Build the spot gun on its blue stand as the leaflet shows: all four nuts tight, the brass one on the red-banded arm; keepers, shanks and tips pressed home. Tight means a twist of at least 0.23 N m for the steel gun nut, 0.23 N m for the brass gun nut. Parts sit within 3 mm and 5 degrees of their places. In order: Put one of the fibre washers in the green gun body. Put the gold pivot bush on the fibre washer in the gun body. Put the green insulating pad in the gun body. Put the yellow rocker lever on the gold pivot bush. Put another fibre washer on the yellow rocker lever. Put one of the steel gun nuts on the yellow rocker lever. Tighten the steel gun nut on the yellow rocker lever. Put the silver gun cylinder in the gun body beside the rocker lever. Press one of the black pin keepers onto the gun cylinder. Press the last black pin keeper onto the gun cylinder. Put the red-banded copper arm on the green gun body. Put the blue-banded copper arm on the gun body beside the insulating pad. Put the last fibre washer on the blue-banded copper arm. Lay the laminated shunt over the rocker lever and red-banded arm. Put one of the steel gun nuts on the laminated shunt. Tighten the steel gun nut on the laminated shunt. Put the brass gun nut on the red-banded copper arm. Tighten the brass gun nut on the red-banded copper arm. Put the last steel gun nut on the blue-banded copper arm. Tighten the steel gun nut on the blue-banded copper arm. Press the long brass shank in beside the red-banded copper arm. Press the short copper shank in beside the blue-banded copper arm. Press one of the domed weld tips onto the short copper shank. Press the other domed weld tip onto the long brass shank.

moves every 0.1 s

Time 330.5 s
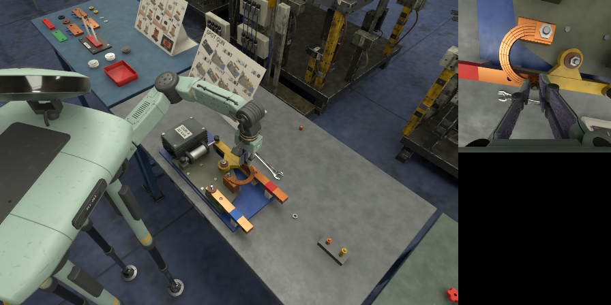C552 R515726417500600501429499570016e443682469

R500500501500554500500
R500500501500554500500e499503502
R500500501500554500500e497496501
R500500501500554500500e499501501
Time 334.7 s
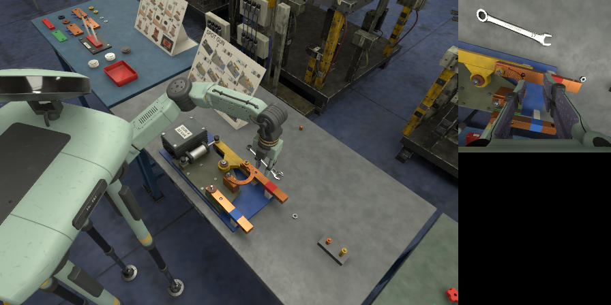C552 R531717401499600500585501448031e459677451

R540505459500473499500e531501452
R538508460500473499500e528505451
R538511460501473499500e526507446
R537517462501474499500e522511445
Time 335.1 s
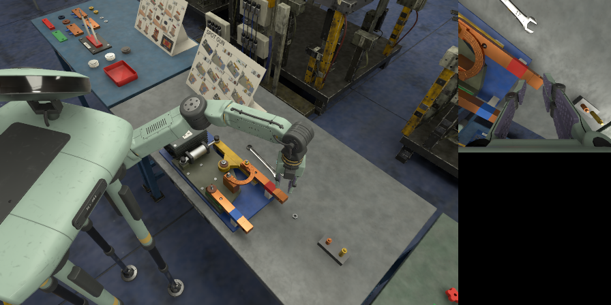C552 R546719386499600499598501481031e472679428

R533522466500475499500e519514448
R525527475500478498500
R517530484500482498500
R509529493500488499500
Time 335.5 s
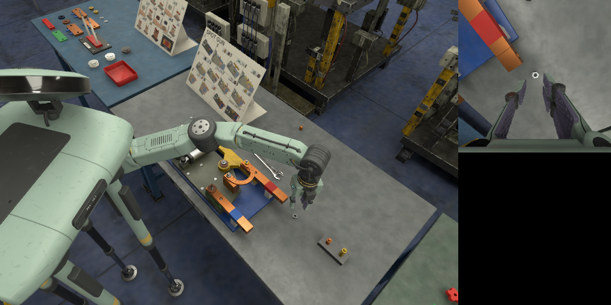C552 R559730372500600500598500518031e479685411

R504523498500493499500
R500511500
R500504500
R500500500500500500500
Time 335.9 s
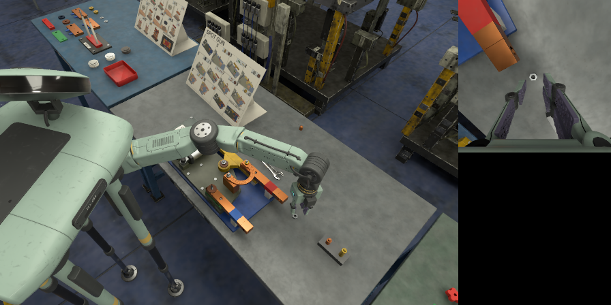C552 R559736372500600500597500524031e479688412

hold
R500502500
R499509500500503500500
R499516500500507500500
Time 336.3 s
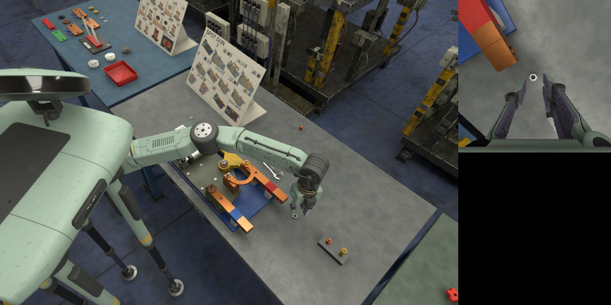C552 R559738372500600500597500523031e479689412

R499516500500515500500
R499512499500521500500e500502503
R500510499500524500500
R500510500500522500500
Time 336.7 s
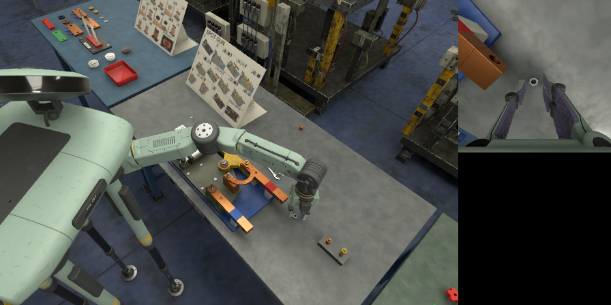C552 R559744372500600500600500495031e480691414

R499511500500513500500
R499510500
hold
R500502500
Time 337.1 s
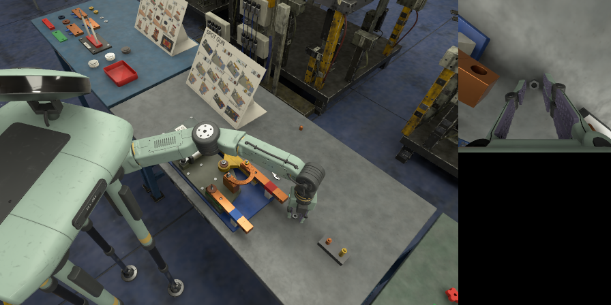C552 R559748371500600500599500483031e480693415

hold
hold
R500500500500500500476
hold
hold
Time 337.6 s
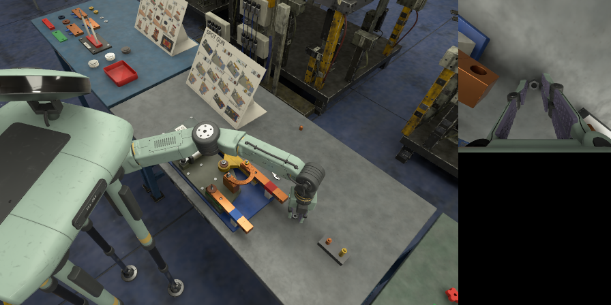C552 R559748371500600500599500483022e480693415

hold
hold
hold
hold
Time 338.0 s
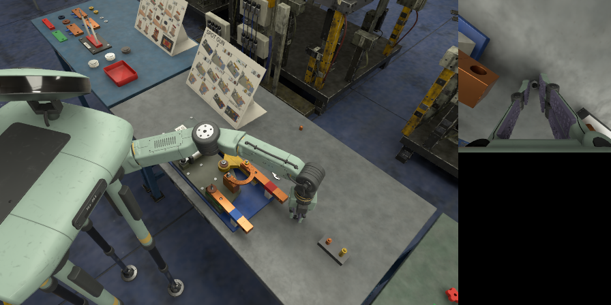C552 R559748371500600500599500483016e480693415

hold
R500497500500499500500
R500484500500495500500
R498470500500489500500
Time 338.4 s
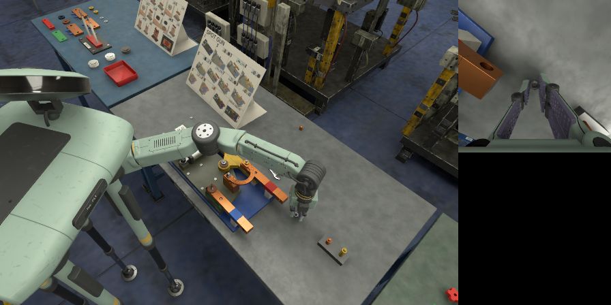C552 R559743372500600500599500488016e480692415

R493459502500480500500e496477499
R485455503500472500500e492473508
R475458506500469501500e488473520
R466465508500468501500e484475530
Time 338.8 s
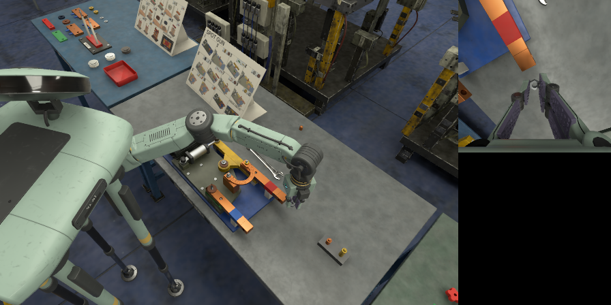C552 R551725373501600500595499530016e476682419

R459474510500468501500e480476537
R454481511500468501500e477478539
R451486512499468502500e475482539
R451490511499469502500e477493537
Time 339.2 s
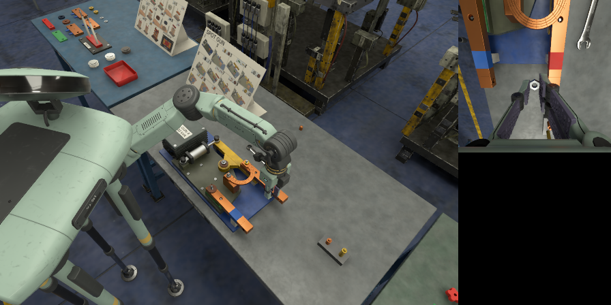C552 R531717378501600500571499570016e466672436

R451493511500468502500e477497536
R450495512500468501500e478501535
R450495512500468501500e477501532
R449496512499467502500e477504531
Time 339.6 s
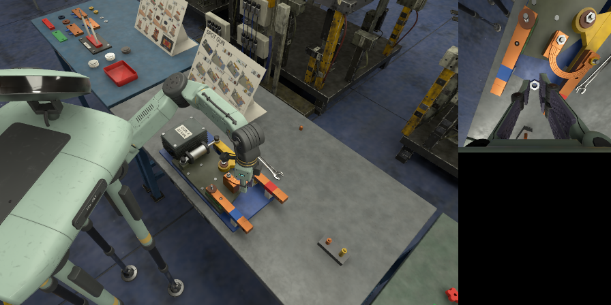C552 R509715383501600500530499595016e455671451

R450497512499468502500e474500528
R450499512500468501500e471496526
R452503511500469501500e475503525
R459507510500474501500e479506521
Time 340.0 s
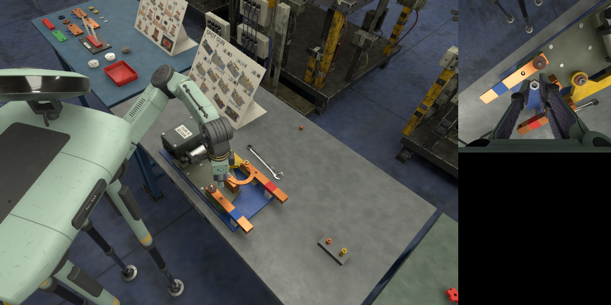C552 R488715388501600500484500599016e444671463

R472515507500481502500e484504515
R486517503499489502500
R495511501499495501500
hold
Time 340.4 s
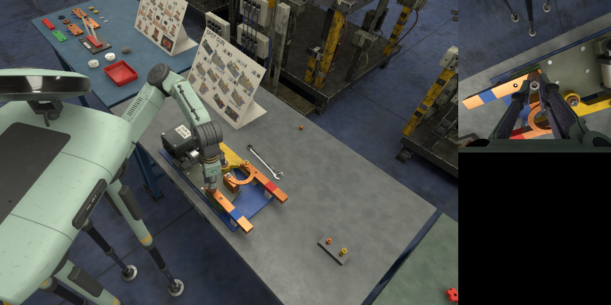C552 R483720389500600500470500595016e439672467

R500500500
hold
R500501500
R500503500
R500505500
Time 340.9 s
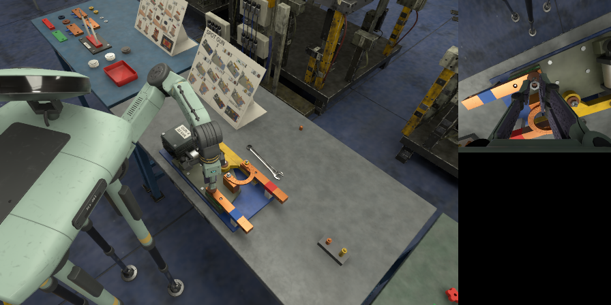C552 R483721389500600500470500595016e439673467

R500506500501500500500
R500506500
R500505500
R500505500
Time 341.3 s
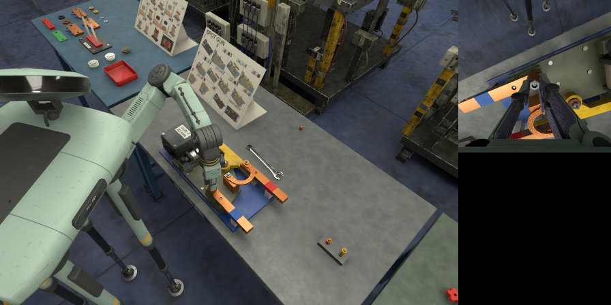C552 R483723389500600500470499595016e440673467

R500506500
R500506500
R500505500
R500504500
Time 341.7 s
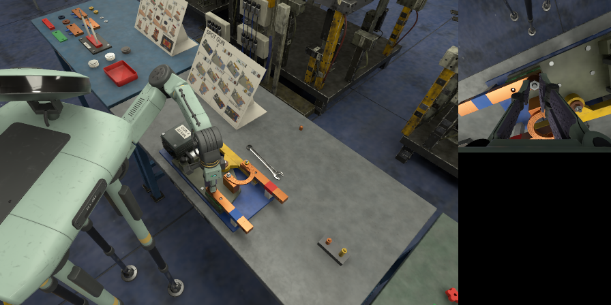C552 R483726389500600500470500595016e440674468

hold
hold
R500502501500521500500
R500502501500542500500e509520503
R500502501500551500500
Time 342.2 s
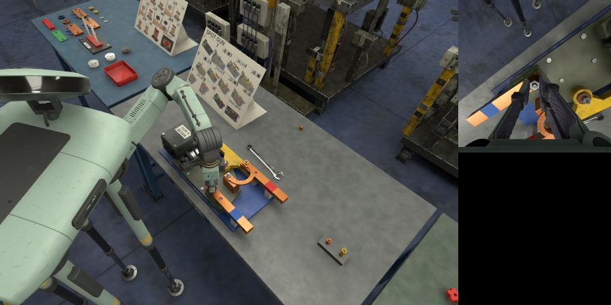C552 R483726389500600500490500600016e442679468

R500502501500551500500
R500502501500551500500e503510502
R500502501500552500500e500504502
R500502501500550500500e498499501
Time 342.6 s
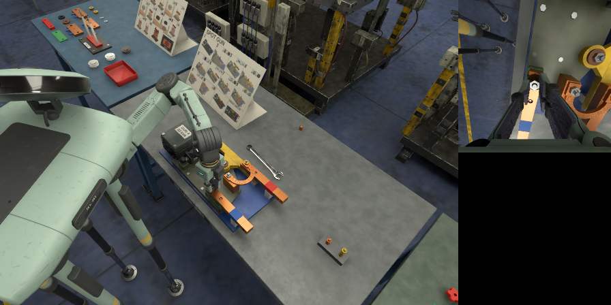C552 R483726389500600500569500572016e445684469

R500502501500550500500e499499500
R500502501500552500500e498498501
R500502501500552500500e500502501
R500502501500552500500e499500501
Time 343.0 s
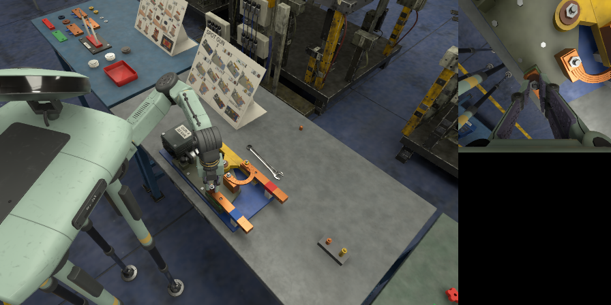C552 R483726389500600500599500515016e444684469

R501502501500551500500e501502500
R501502501500552500500e500500500
R501502501500552500500e501503500
R501502501500551500500e499501501
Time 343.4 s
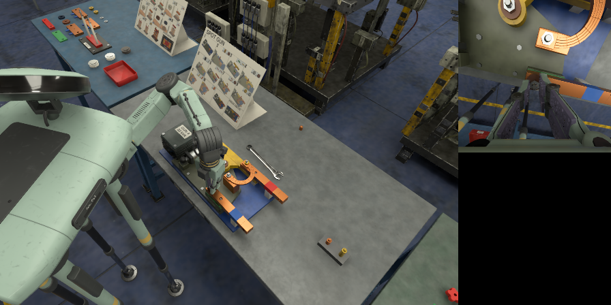C552 R483726389500600500582500443016e445684469

R501502501500551499500e500503501
R501501501500552499500e499500501
R501501501500551500500e501502500
R501501501500551500500e500500500
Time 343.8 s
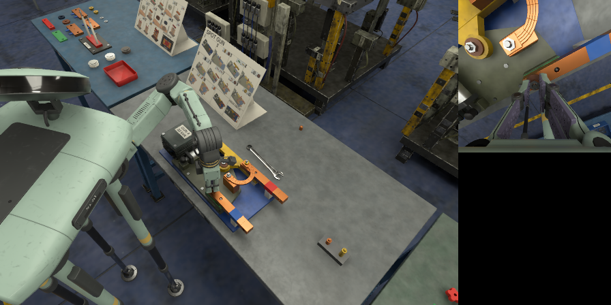C552 R483726389500600500520500402016e445685468

R501501501500551500500e498496500
R501501501500552500500e499498500
R501501501500548500500
R501501501500530500500e505510500
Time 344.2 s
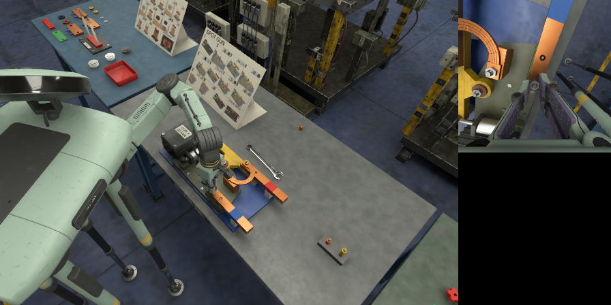C552 R483726389499600500441500419016e445686468

hold
R501501501500502499500
hold
hold
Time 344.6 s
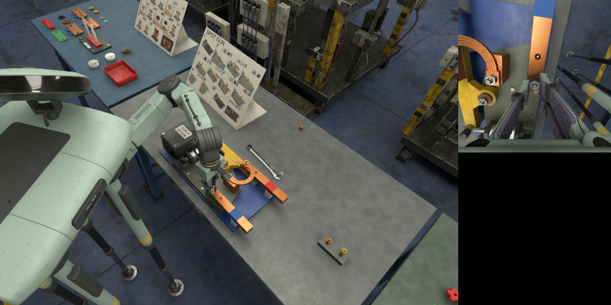C552 R483726389500600500433500426016e446686469

R500500500500500500500
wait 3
R501500500500500500514
R501500501500499500509
hold
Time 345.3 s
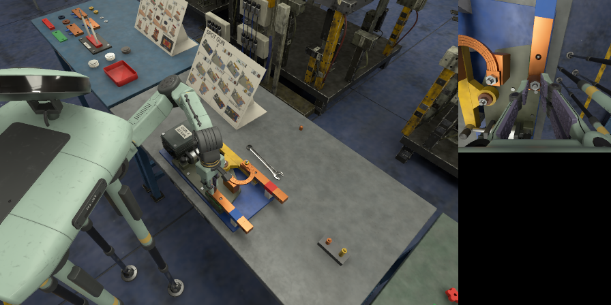C552 R483726389500600500433500425025e446686468

R500500500500496500500
R500500500500476500500
R500500500500454500500e489478500
R500499500500444500500
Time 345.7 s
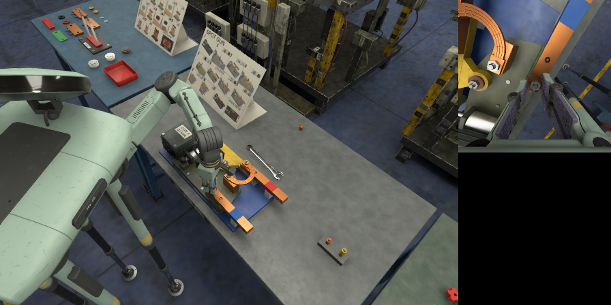C552 R483726389500600500463500407025e443682469

R500499500500441500500
R500500500500441500500e493487499
R500500500500443500500e498497500
R500500500500441500500e498497500
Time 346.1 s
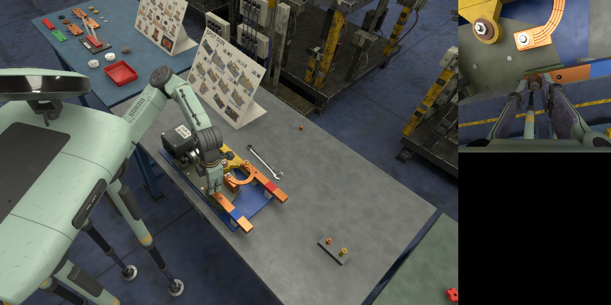C552 R483726389500600500557500418025e440676468

R500500500500442500500e500501501
R500500500500442500500e500501501
R500500500500443500500e499499500
R499500501500443500500e500502501
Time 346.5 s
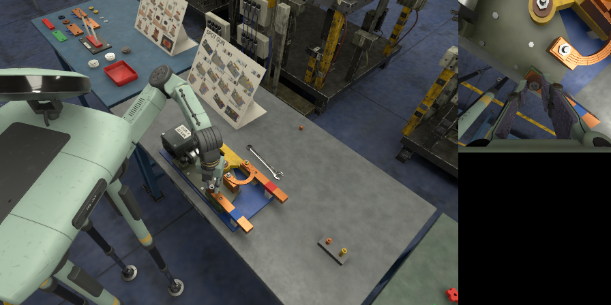C552 R483726389500600500599500490025e440675468

R499500500500441500500e499499500
R500500500500441500500e499498500
R500500500500442500500e501503501
R500500500500442500500e499498500
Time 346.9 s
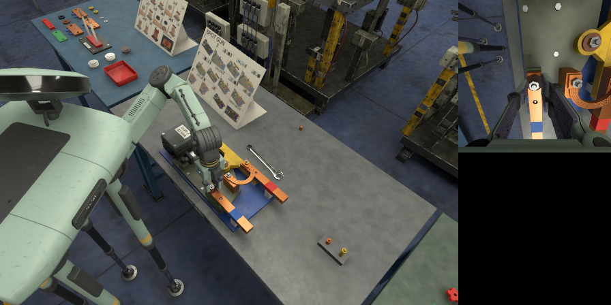C552 R483726389500600500579500561025e440676468

R500500500500441500500e499498500
R499500499500442500500e502503500
R499500499500441500500e500499500
R500500500500442500500e500499500
